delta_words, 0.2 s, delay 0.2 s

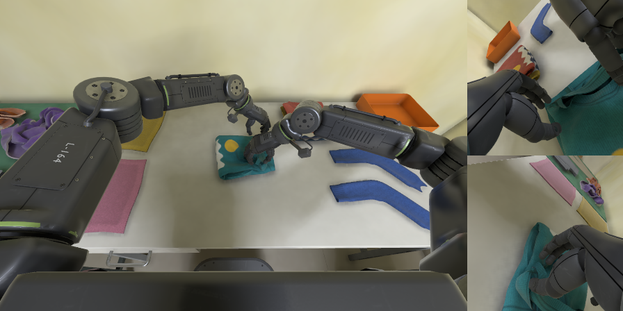R 80 464 309, 0 100 0, -100 0 0, 30, tips 13 18 104, 18 61 105, 3 61 105, -11 61 102, -23 63 92. L 83 467 435, 0 100 0, -100 0 -4, 31, tips 13 -18 104, 18 -61 105, 3 -61 105, -10 -61 102, -23 -63 92. Base. Head 0 54. Camera 1310, 0 81 58, 100 0 0

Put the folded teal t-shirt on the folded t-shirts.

R left 2 tipaway 0 close 1t500500500i500501500m500500500r500500500l500500500 L left 2 tipaway 0 open 1t500500500i500500500m500500500r500500500l500500500 B500500500
